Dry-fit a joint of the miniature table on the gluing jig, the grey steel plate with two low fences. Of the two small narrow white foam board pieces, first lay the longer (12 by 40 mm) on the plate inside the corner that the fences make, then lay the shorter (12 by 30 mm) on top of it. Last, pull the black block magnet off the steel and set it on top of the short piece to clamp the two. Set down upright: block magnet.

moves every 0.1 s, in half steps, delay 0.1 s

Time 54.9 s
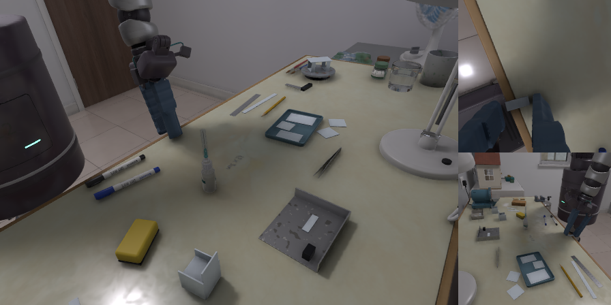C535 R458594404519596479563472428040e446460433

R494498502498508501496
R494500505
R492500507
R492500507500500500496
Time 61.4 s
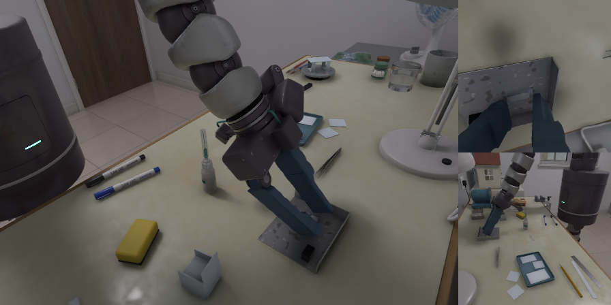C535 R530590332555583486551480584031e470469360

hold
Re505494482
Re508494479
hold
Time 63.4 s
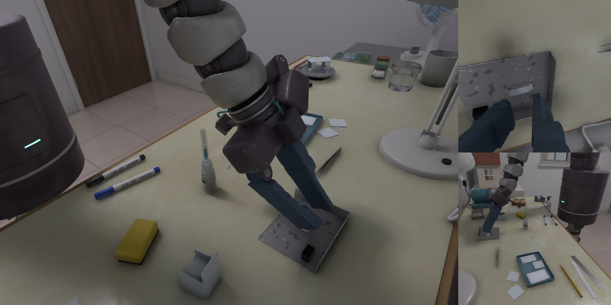C535 R528586329548587490554479581027e469461340

R476500460522504528500
R473510454519506528500e501514456
R474514459517506525500e514522474
R485512476512504519500
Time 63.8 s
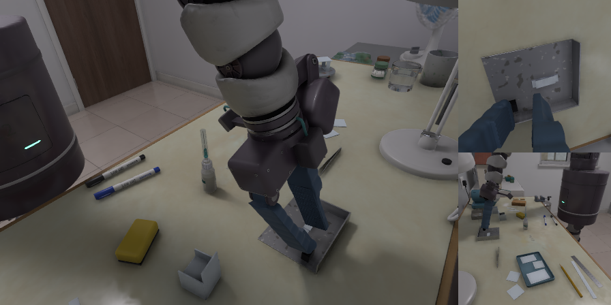C535 R523588320530595503561478576027e467463329

R492508488506502513500
hold
hold
hold
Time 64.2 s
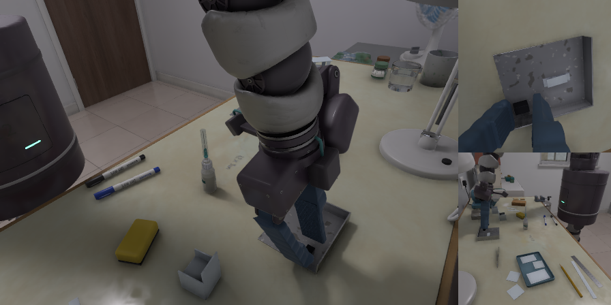C535 R523589319525597506563480575027e469465329

hold
hold
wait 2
R496496501
hold
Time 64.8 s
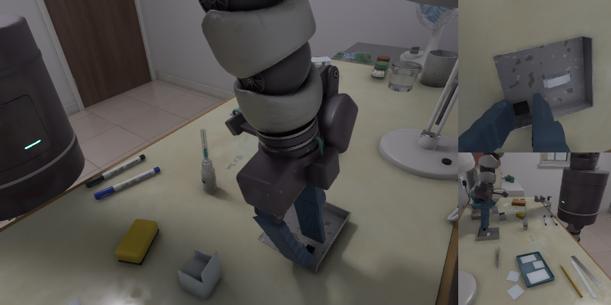C535 R522589319525597505563480575027e469465329

hold
hold
R499506496
R499514493
R498512494
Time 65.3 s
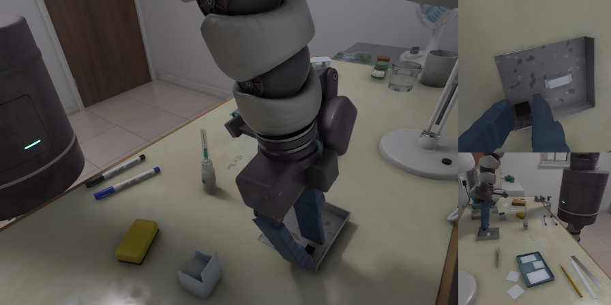C535 R522591318524597506563480575027e470466329

R496504498
R497498500
hold
hold
R497498500
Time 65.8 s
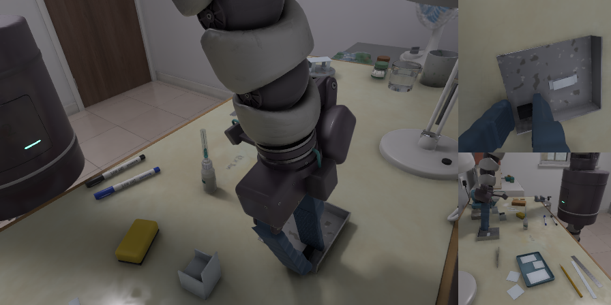C535 R522592318524597505563480575027e470468328

R496500498500500500495
R496502498
hold
R499500498
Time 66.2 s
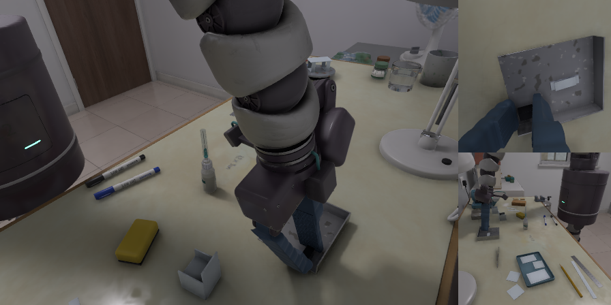C535 R522593317524597506563480575022e470469328

hold
hold
R498498501500500500497
hold
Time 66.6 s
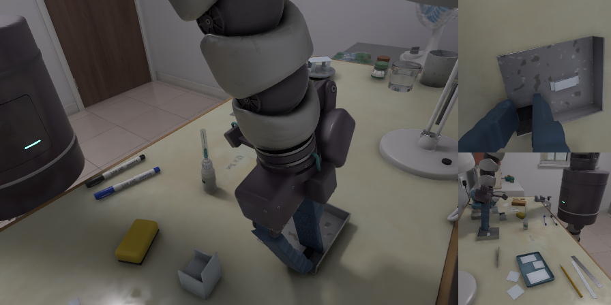C535 R522593317524597506563480575019e470469328

R498498501500500500497
hold
R500498500499500498496
hold
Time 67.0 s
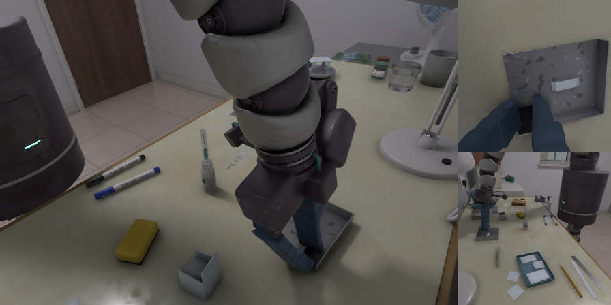C535 R522593317524597506563480575018e470469328

hold
hold
R497492500
R497488500
R498482504
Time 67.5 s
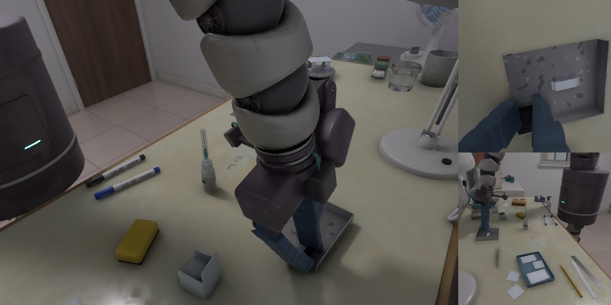C535 R522593317525597505563480575018e469468328

R501480510
R507482526500502500500
R514488543501504502500
R519494555500504500500
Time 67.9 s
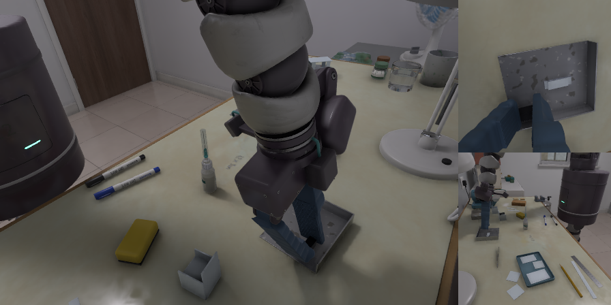C535 R523589321524597505564480574018e471465332

R519498552502504499500
R512502538
R506504522502502499500
R502502511
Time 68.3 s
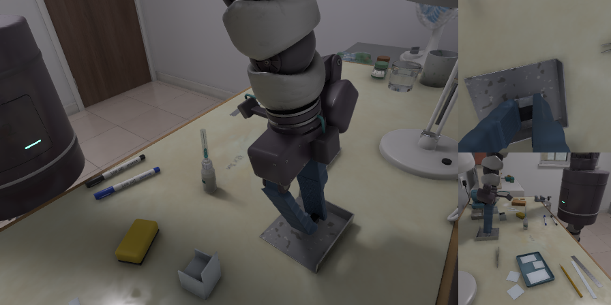C535 R526590331524597505566480573018e474465337

hold
R497496500
hold
hold
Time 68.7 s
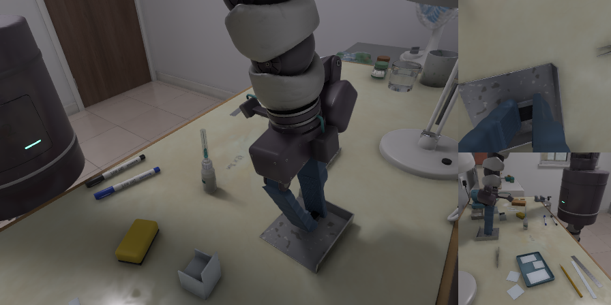C535 R527591332525597505566479572018e474465338

R496500501500492500500
R494502502499488498500
R497504503499490498500
R497502503
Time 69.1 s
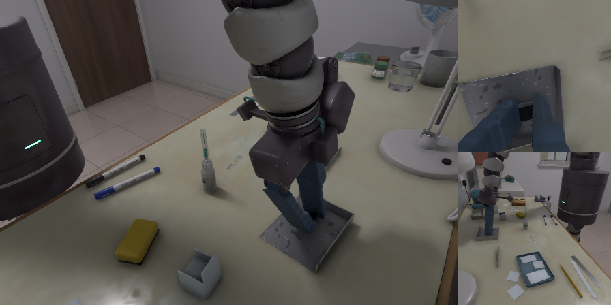C535 R527591332525597506562479576018e474466337

R497502500
R497502500
R497504500
R497496500
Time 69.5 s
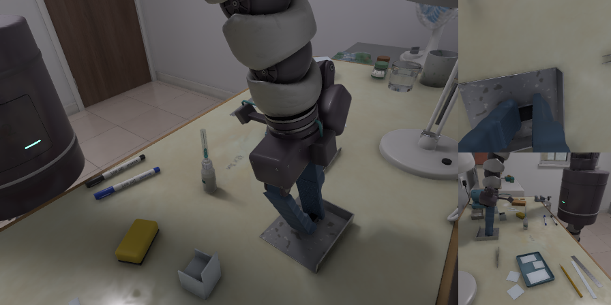C535 R526592332525597506561479576018e474467337

hold
hold
hold
hold
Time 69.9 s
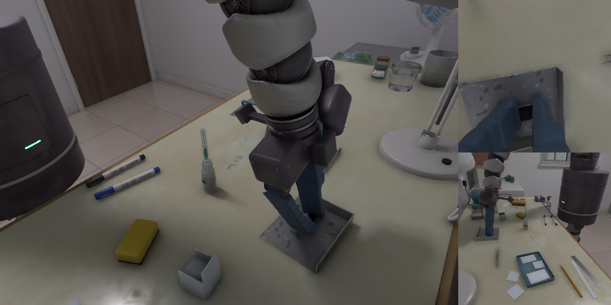C535 R526592332525597506561480576018e474467337

hold
R500496500500500500510
R500496500500500500507
hold
R497496500
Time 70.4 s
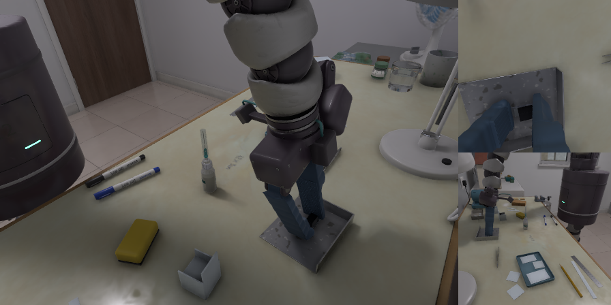C535 R526592332524597506561480576025e474467338

hold
R500492503
R501486504
R498478501
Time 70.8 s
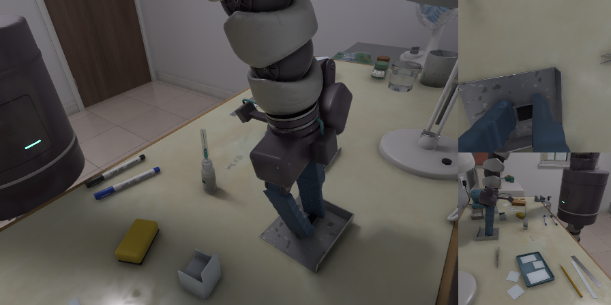C535 R527592333525597506561480576025e474466338

R496470501
R491454505
R481440514
R461440532
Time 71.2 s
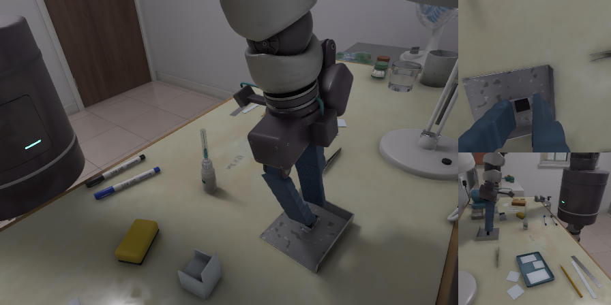C535 R525582334525597506561480576025e471457338

R443450545
R440464547
R448476538
R466484528
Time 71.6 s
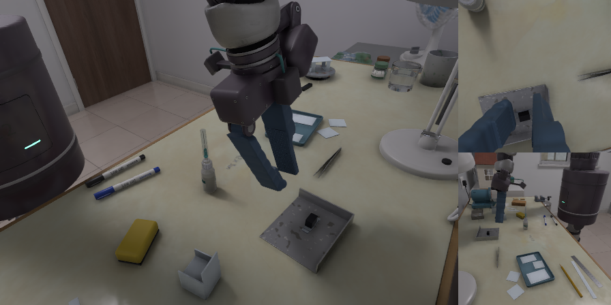C535 R514574343525597505561480576025e465446342

R479490516
R491494508
hold
hold
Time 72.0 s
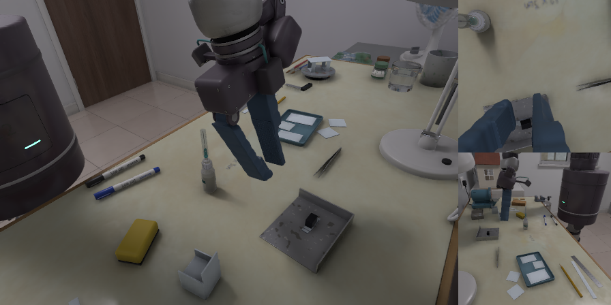C535 R511573345525597506561480576025e464444343

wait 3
R498496501
hold
R500496500
R500496500
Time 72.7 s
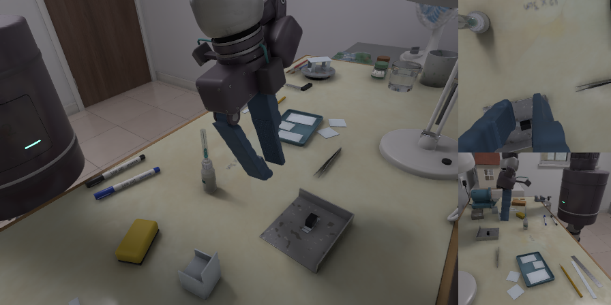C535 R511573345524597506561480576025e464444343

hold
hold
hold
hold
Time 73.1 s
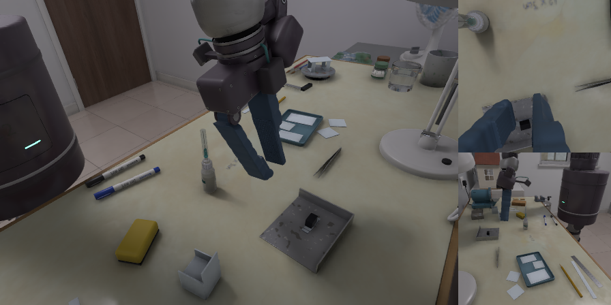C535 R512573346525597506561480576025e464444343

hold
hold
hold
hold
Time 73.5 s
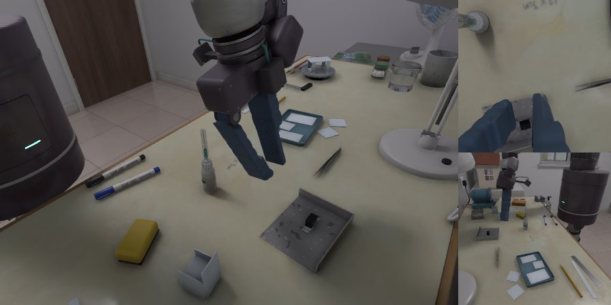C535 R512573346525597506561480576025e464444343

done
